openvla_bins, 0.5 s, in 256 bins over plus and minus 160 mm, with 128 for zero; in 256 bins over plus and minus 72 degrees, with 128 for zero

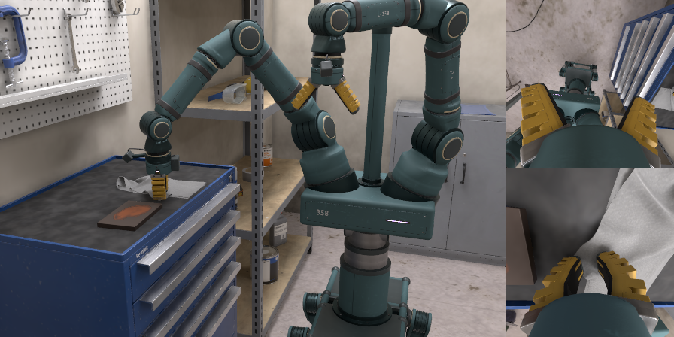R -258 65 1432, -1 91 42, -6 -42 90, 23. L 161 -126 1134, 0 96 29, -95 -9 30, 87. Camera 604, 0 -96 -29

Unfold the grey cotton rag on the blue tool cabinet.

124 128 128 125 131 129 62 128 128 128 128 128 128 254
